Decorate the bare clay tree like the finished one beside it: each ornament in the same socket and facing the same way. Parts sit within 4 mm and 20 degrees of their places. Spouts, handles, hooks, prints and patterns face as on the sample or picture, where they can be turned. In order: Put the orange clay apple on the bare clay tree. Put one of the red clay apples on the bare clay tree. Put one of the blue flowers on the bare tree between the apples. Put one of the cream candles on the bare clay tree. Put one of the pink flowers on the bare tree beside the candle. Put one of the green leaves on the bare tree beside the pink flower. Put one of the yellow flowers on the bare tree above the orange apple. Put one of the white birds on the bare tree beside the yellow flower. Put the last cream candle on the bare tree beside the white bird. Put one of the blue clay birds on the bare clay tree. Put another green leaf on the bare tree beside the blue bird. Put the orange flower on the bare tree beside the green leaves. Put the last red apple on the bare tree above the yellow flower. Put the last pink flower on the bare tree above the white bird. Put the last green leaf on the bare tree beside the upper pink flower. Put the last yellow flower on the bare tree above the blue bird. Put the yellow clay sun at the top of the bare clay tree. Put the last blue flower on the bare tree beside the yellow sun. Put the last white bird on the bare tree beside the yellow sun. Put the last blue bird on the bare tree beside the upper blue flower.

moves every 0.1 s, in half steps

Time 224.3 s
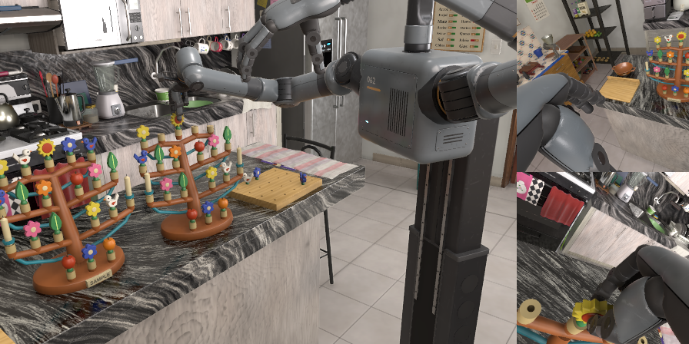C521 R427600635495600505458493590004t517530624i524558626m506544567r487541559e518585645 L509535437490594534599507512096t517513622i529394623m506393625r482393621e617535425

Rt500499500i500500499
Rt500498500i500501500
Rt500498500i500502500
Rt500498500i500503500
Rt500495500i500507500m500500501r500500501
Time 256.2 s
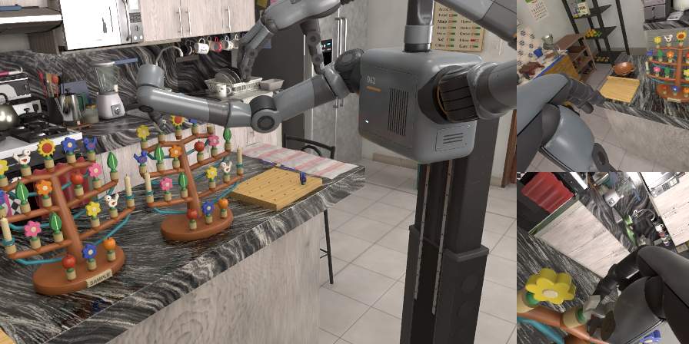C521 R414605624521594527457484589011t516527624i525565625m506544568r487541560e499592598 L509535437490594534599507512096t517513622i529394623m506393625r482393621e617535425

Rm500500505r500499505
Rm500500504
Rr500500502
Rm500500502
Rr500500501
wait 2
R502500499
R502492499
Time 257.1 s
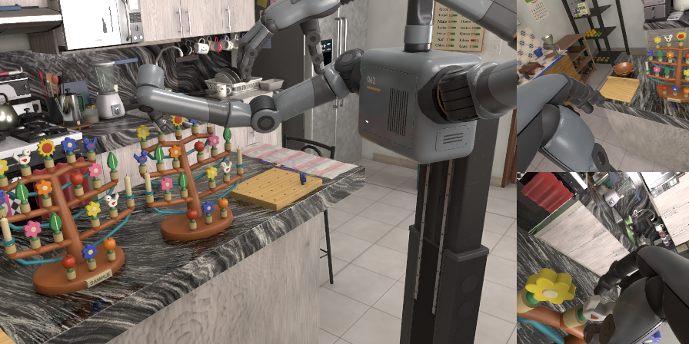C521 R414605624521594527457484589020t517521624i526571625m506544575r487540566e500592598 L508535437490594534599507512096t517513622i529394623m506393625r482393621e617535425

R502478499
R503460496
R507446492
R525438492500498500500
R551440494500492500500
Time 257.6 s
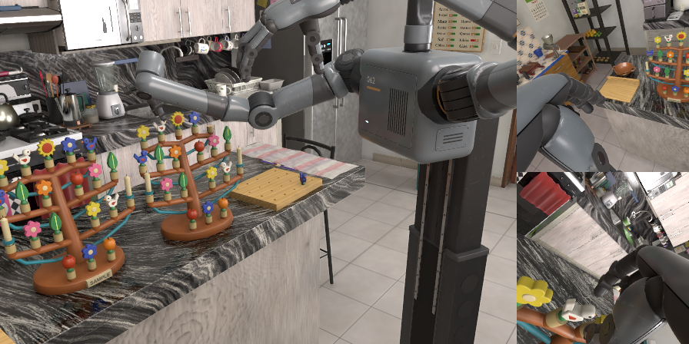C521 R415595622521594527457484589020t517521624i526571625m506544575r487540566e498589598 L508535437490594534599507512096t517513622i529394623m506393625r482393621e617535425

R573462515501486502500e529558517
R581488544499482503500e543578509
R578512568498482501500e551578503
R568522584498480501500e550568497
R557528590500480500500e548558493
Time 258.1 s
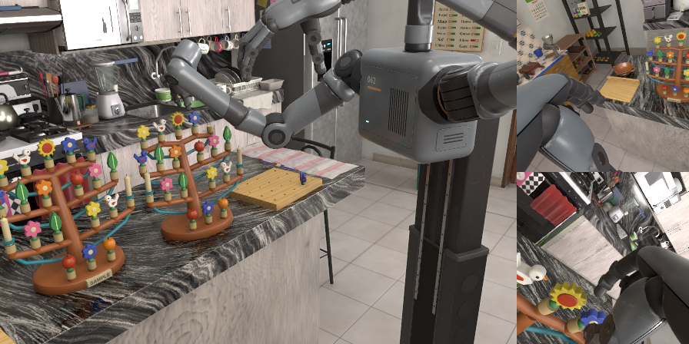C521 R434590632514595529444483581020t517521624i526571625m506544575r487540566e509607600 L509535437490594534599507512096t517513622i529394623m506393625r482393621e617535425

R554532592501478502500e547552509
R557532585499478503500
R565532579499476503500
R573532568499476503500
R583532556499476503500
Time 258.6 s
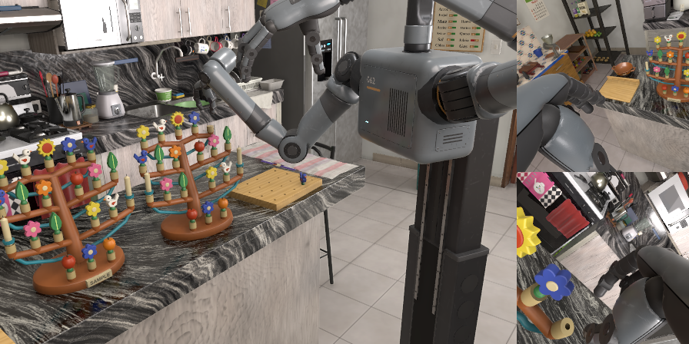C521 R452600657504595530427482566020t517521624i526571625m506544575r487540566e524621605 L508535437490594534599507512096t517513622i529394623m506393625r482393621e617535424

R592530543498478501500
R598530529498478501500
R591530525496480502500e581536510
R580530533496480502500e577528519
R552530554498480501500
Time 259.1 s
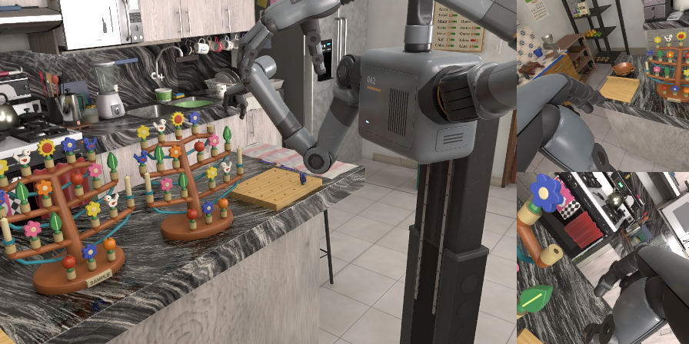C521 R474607666497596528416482552020t517521624i526571625m506544575r487540566e545631608 L509535437490594534599507512096t517513622i529394623m506393625r482393621e617535424

R517530581498480501500
R509532592496480502500
R530538581496478502500
R560542561496478502500
R585538539496478502500
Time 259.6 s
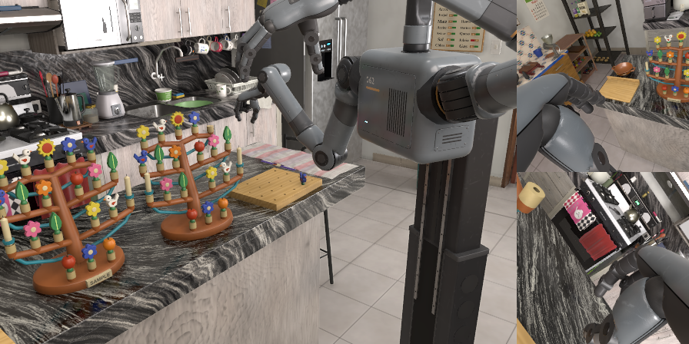C521 R484617687490597524407482533020t517521624i526571625m506544575r487540566e554631617 L508535438490594533599506512096t517513622i529394623m506393625r482393621e617536424

R597538522496480502500
R598540515499480503500
R595546514498480501500
R592548513496482500500
R590554513496482500500e554502483
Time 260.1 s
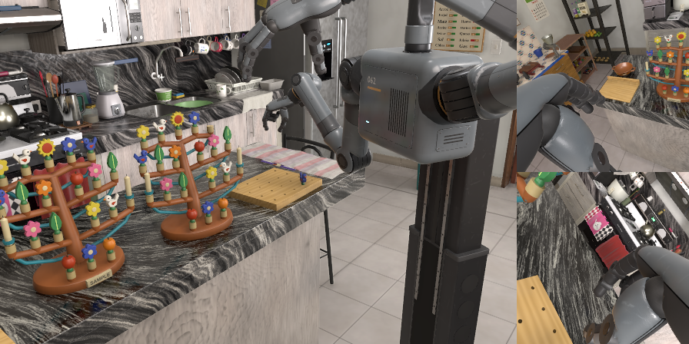C521 R510629692484597520403481516020t517521624i526571625m506544575r487540566e573633615 L509535437490594534599507512096t517513622i529394623m506393625r482393621e617536424

R588558509496482500500e536502479
R584564506496482502500e530500480
R575570506498484501500e534498483
R565582505497484499500e536498486
R550590501497484499500e529498487
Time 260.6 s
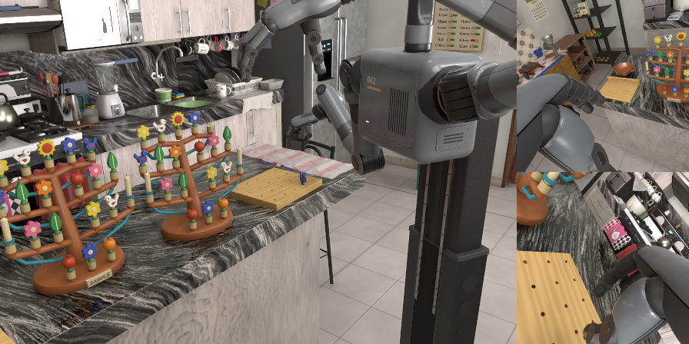C521 R531647694480597514402480500020t517521624i526571625m506544575r487540566e582633610 L509535437490594534599507512096t517513622i529394623m506393625r482393621e617535425

R536594500497486499500e520498490
R519590497497488499500e508498494
R507578496499490498500
R501558497
R499536498
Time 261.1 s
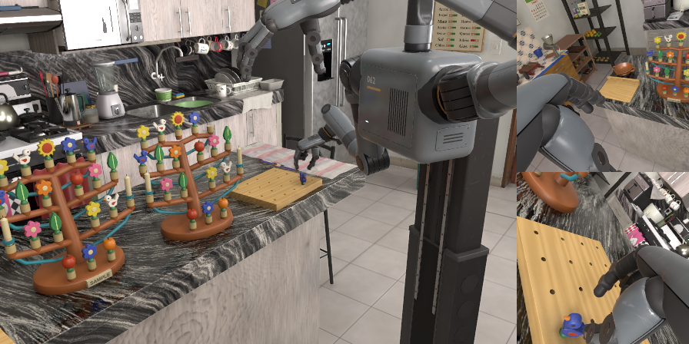C521 R536669693480597511402481490020t517521624i526571625m506544575r487540566e585633608 L508535438490594534599507512096t517513622i529394623m506393625r482393621e617535425

R500516500
hold
R500498500
hold
R501506502t500505500i500493500
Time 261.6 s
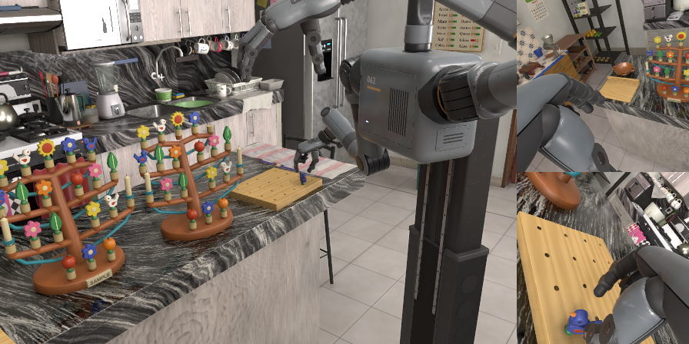C521 R536671693480597511402481491020t517521624i526571625m506544575r487540566e585633608 L509535437490594534599507512096t517513622i529394623m506393625r482393621e617535425

R500520504
R500532504t500505500i500493500
R499538503499500498500t500504500i500493500
R499532503t500504500i500493500
R498520501t500504500i500493499
